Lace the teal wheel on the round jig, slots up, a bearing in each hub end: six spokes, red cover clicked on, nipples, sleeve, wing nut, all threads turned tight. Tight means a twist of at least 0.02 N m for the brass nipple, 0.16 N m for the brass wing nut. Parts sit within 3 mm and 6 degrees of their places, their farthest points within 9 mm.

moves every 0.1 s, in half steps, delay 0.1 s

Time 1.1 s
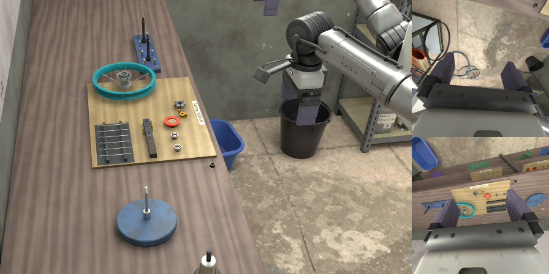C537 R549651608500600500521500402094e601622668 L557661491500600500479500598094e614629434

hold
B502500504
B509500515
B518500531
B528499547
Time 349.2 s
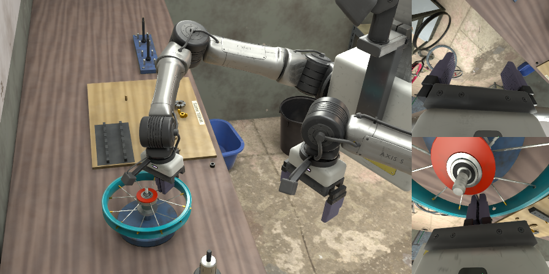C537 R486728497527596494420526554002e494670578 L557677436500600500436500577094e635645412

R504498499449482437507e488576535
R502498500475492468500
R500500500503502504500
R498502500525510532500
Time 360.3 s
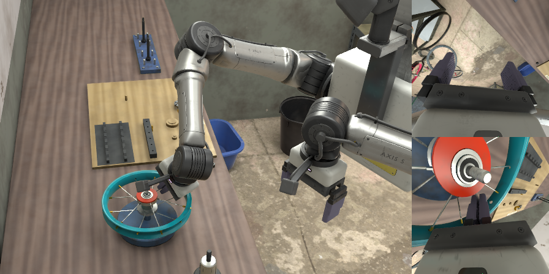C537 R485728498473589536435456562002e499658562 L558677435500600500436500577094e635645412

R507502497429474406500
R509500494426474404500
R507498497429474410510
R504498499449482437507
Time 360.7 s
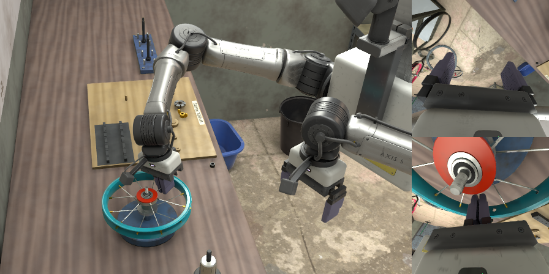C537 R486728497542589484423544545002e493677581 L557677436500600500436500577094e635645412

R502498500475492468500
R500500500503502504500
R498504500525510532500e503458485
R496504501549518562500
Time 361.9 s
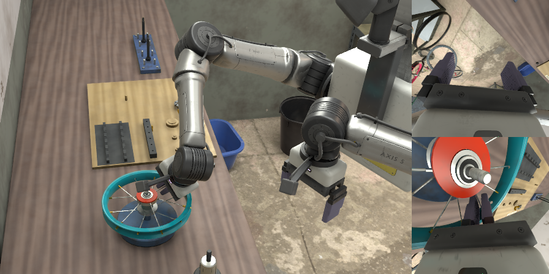C537 R484727499461579548447439558004e503655551 L558677435500600500436500577094e635645412

R500500500497498493500
R504504497472490463500
R506506497447482429500
R506504499433474409500
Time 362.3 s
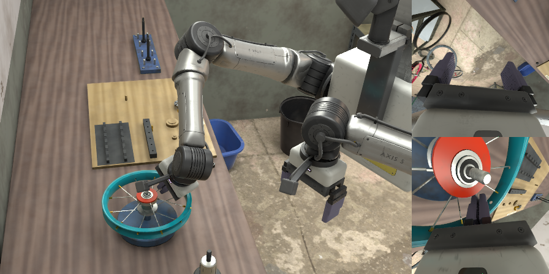C537 R485728498480593530431465563002e499659562 L558677435500600500436500577094e635645412

R507502497429472406500
R509500494426474404500
R509498494429476410510
R504498497449482437507e490570533
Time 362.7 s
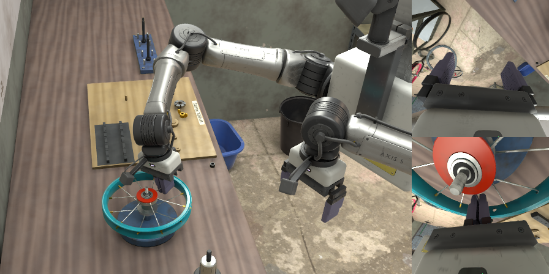C537 R486728497535593489421536550002e493677581 L557677436500600500436500577094e635645412

R502498500473490465500
R502500500489496486500
hold
R500500500
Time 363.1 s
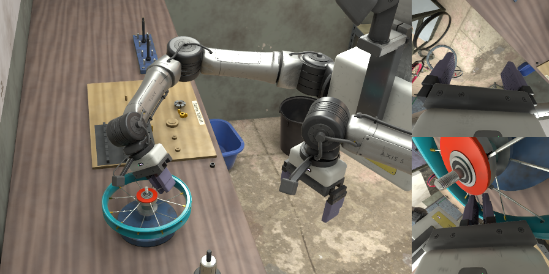C537 R487728497556579476429561536008e493682583 L557677436500600500436500577094e635644412

hold
hold
hold
R498502500522508528500
R496504503546518560500
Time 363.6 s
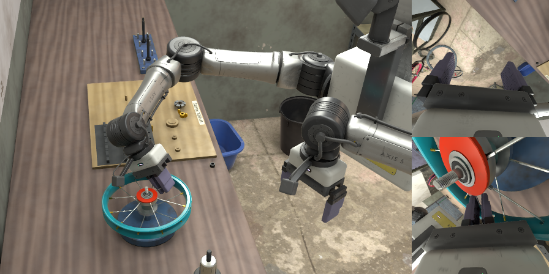C537 R486728497555580477429559537008e493680583 L557677436500600500436500577094e635644412

R494500501563524582500e516404446
R493500503568526589500
R493498503566524589500
R493496505563522584500
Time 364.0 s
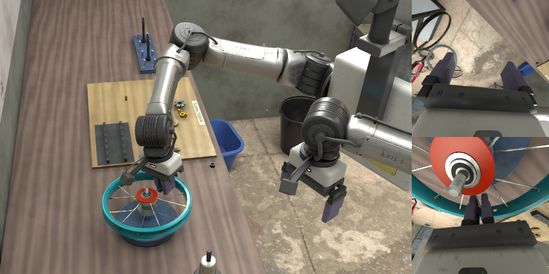C537 R485728498500599513422492562008e497662568 L557677436500600500436500577094e635645412

R495496505552520569500e540452392
R496496503539514554492
R498496502522508530500
hold
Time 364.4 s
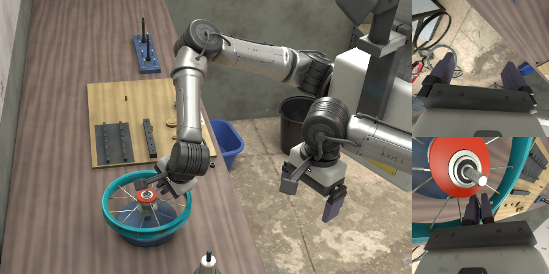C537 R484727499462580546445440559008e504655551 L558677435500600500436500577094e635645412

hold
R500502500
hold
R502502500497498494500
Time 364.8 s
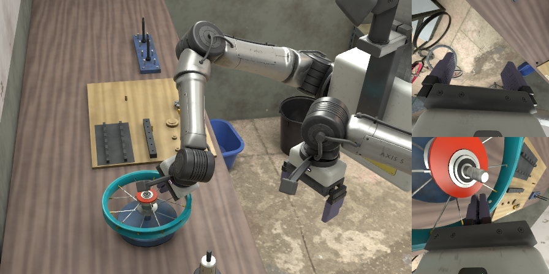C537 R484727499461579548447439558002e504655550 L557677436500600500436500577094e635645412

R502504498474490462500
R504506497447480429500
R506506497431474409500
R507502497429474406500
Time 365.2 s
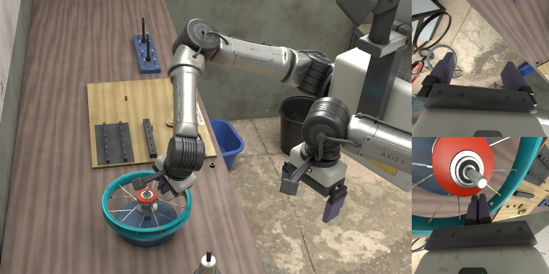C537 R485728498495598518423484562002e497662568 L557677436500600500436500577094e635645412

R509500494426474404500
R507498495429474410510
R504498497449482437507
R502498500474492468500
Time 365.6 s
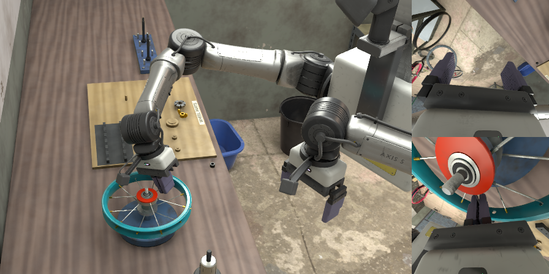C537 R486728497548586481425551542002e493680583 L557677436500600500436500577094e635645412

R500500500503502504500e502486502
R498504502527510532500
R496502501549516562500
R494502503563522583500
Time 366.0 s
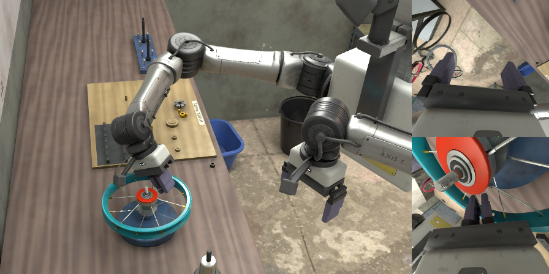C537 R486728498540590485423542547008e494673580 L557677436500600500436500577094e635645412

R493498503569526594500
R493498503569528595500
R493496503563524583500
R494494503552518567492e542462390
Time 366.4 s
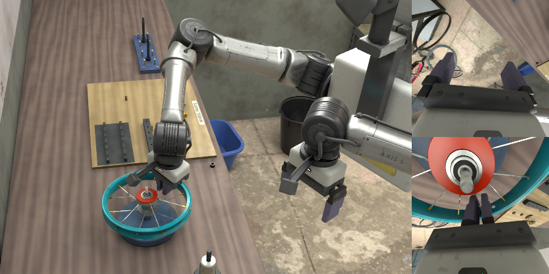C537 R485728499474590535435457562008e500657559 L557677436500600500436500577094e635645412

R496496503530510541500
hold
hold
hold
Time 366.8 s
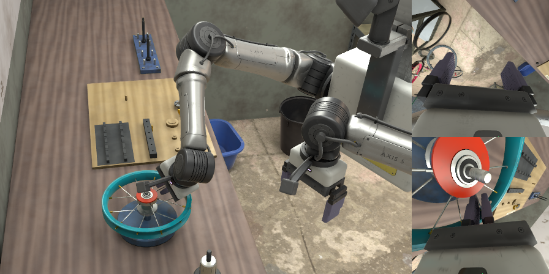C537 R484727499461579548447438558008e504655550 L557677436500600500436500577094e635645412

hold
hold
hold
hold
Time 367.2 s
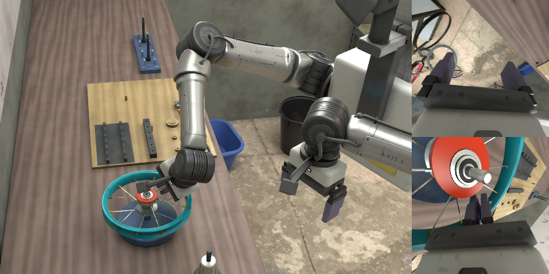C537 R484727499461579548447438558003e504655550 L557677436500600500436500577094e635645412

hold
R502500500495500495500
R504504497472490463500
R506504497447480429500
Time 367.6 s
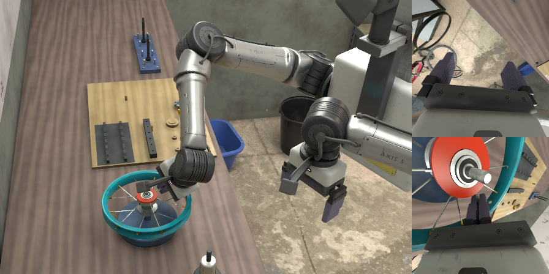C537 R485728498468585541440448561002e502656555 L558677435500600500436500577094e635645412

R504504499433474409500
R506502497429474406500
R509500494426474404500
R509498494429474410510
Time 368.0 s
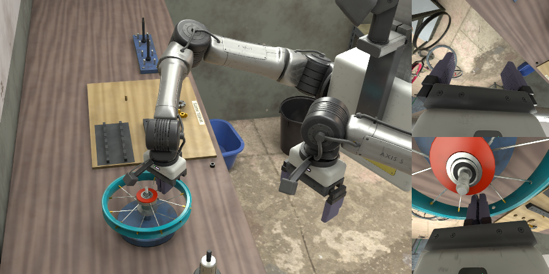C537 R486728498519598500419516557002e494671578 L557677436500600500436500577094e635645412

R504498497449482437507e490570533
R500500500476492470500
R500500500505502507500
R498502502528510537500
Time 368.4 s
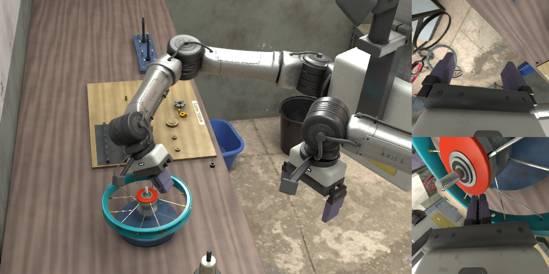C537 R486728498551583479427555540008e493679583 L557677436500600500436500577094e635645412

R496502501549518566500
R494502503565524583500e521404431
R493500503571526592500
R491496504569526593500
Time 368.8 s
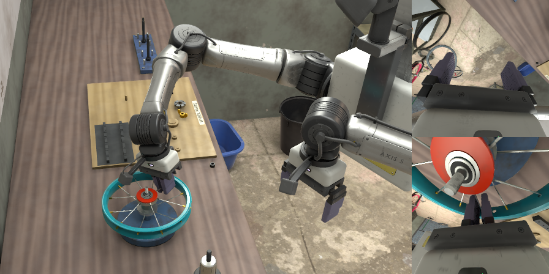C537 R485728498500599514422491562008e497662570 L557677436500600500436500577094e635645412

R493496505558522578500
R496494503542516559492
R498498502527510535500
R498498502514506518500
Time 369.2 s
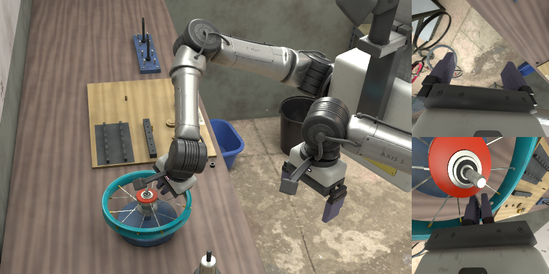C537 R484727499464582544443444560008e503655552 L558677436500600500436500577094e635645412

R500500502505502507500
hold
hold
hold
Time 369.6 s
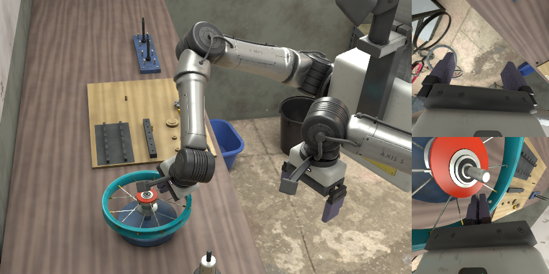C537 R484727499461579548447438558002e504655550 L557677436500600500436500577094e635645412

hold
hold
R502504498474490462505
R505506495447480425500e459528614
R504504499429474408500
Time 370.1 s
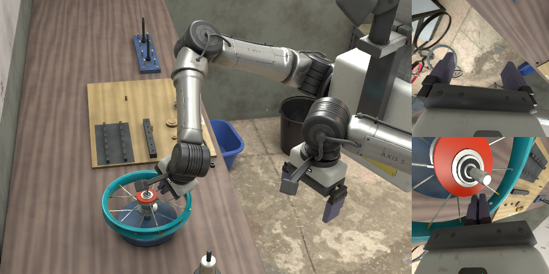C537 R485728498480593531431465563002e500658561 L558677435500600500436500577094e635645412

R507502497427472406500
R509500494426472404500
R509498494431474409500
R504496497449484437500
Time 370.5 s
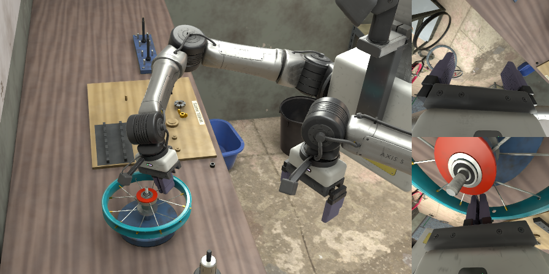C537 R486728497542589485423544546003e493676581 L557677436500600500436500577094e635645412

R502498500471492465505
R502500500489496486500
hold
hold
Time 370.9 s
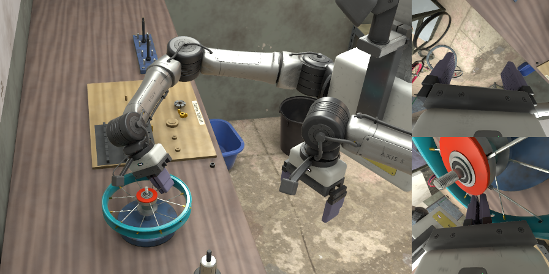C537 R487727497556579476429561536004e493681583 L557677436500600500436500577094e635645412

R500500500
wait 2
R498502500519508525490
R496504503538514550500e506438480
R496502503552518569500
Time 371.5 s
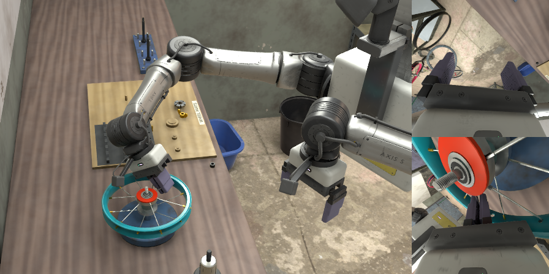C537 R486728497546587481425550543004e493676581 L557677436500600500436500577094e635644412

R495502505555520573500
R494500503547518562500
R496498503533514545510e518450448
R498498502519508525508
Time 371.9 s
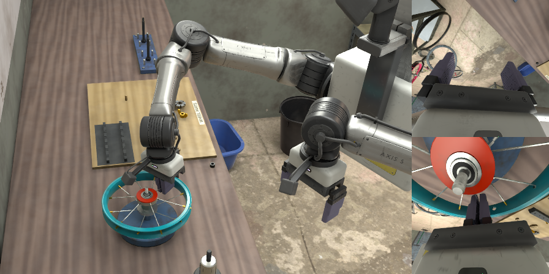C537 R485728498499599513422491562002e497662570 L558677435500600500436500577094e635645412

hold
hold
hold
hold
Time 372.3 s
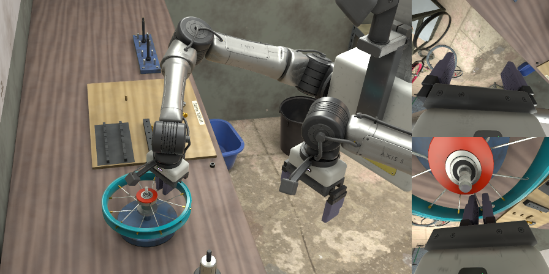C537 R485728498495598517423486563010e497660569 L557677436500600500436500577094e635645412

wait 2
R500496498
R500488498500498500503
R498474498500496498503
R496464509502488498503
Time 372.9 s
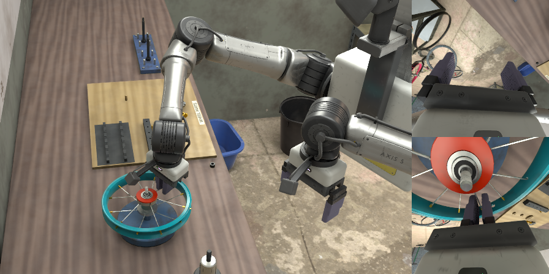C537 R485725498496599517422486562011e498660569 L557677436500600500436500577094e635645412

R492460540505470493500
R486462576508450490500
R481472601510440488500
R479486614512438489500
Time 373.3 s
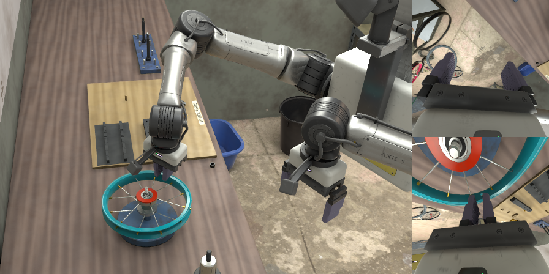C537 R483718508496598519409488540013e497658582 L557677435500600500436500577094e635645412

R479502620515440491500
R475514623515442493500e510516602
R475520625515444493500e516518603
R475520625515444495500
